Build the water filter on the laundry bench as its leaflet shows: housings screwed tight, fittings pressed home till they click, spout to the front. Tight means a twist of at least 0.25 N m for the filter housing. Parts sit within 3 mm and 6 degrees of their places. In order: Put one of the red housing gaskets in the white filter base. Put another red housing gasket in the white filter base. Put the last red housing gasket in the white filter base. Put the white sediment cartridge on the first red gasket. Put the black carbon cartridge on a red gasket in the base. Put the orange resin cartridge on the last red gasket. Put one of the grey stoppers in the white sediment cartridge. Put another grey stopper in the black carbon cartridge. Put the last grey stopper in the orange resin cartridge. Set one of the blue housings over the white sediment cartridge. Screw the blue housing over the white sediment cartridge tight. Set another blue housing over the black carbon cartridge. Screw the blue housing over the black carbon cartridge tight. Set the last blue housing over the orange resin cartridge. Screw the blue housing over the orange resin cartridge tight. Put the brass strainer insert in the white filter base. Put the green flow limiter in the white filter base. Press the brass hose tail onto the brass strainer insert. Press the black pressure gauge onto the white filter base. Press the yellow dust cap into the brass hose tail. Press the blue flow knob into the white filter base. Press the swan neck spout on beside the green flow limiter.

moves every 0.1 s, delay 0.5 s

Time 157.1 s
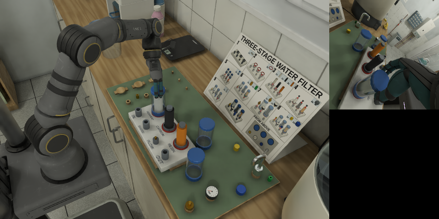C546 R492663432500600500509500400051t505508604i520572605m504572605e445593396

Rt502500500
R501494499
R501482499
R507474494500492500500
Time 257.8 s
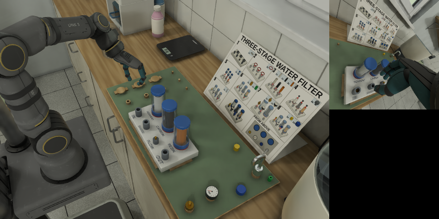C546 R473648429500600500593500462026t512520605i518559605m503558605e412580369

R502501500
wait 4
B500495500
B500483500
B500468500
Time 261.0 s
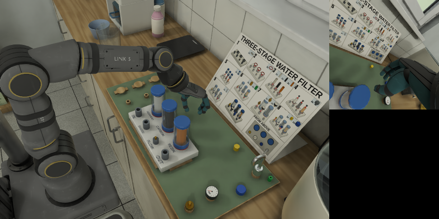C546 R523648391499600500600501496026t512520605i518559605m503558605e430580353

R561511469501485499500
R560513470500486499500
R558518471500487499500
R553525473501487499500
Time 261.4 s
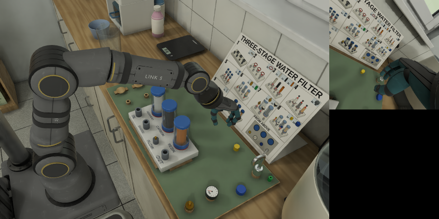C546 R544651380499600499599501514026t512520605i518559605m503558605e444583355

R546533477501489499500
R538540481501491499500
R529546486500493499500
R521549490500495499500
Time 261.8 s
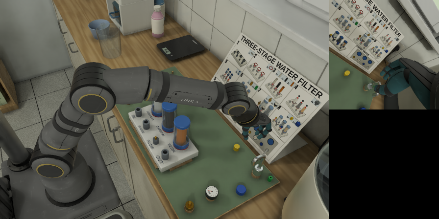C546 R565655370499600499595501530026t512520605i518559605m503558605e463591353

R513550494
R507548497501498500500
R503542499
R501534499
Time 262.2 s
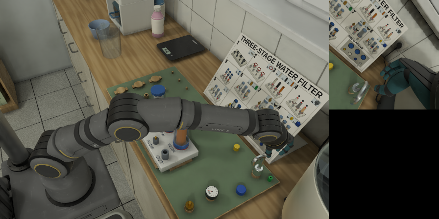C546 R581666363499600499591501542026t512520605i518559605m503558605e479607347

R501521500
R500510500
hold
hold
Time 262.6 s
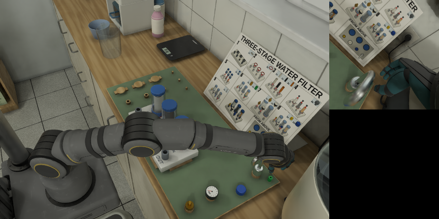C546 R585683360499600500589501546026t512520605i518559605m503558605e486619345

hold
hold
hold
R499499500
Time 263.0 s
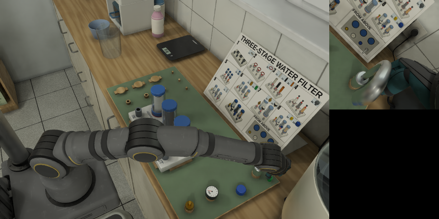C546 R585690360499600500589501546026t512520605i518559605m503558605e488624344

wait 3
R499506502
R499513502
R499518502
R499516501
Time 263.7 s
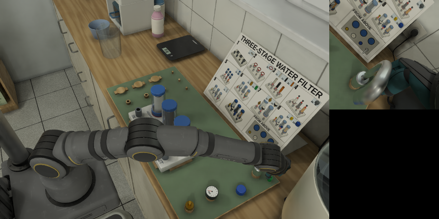C546 R585690360500600500589500546026t512520605i518559605m503558605e488623344

R499511500
hold
R500502500
hold
hold
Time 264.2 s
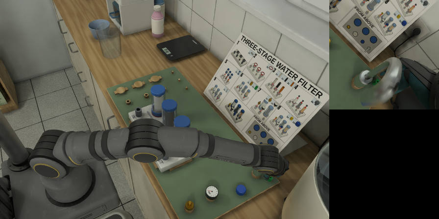C546 R585693361499600500589500546026t512520605i518559605m503558605e488624344

Rt500504500i500498500m500497500
Rt500506500i500495500m500495500
Rm500495500
Rt500505500i500495500m500495500
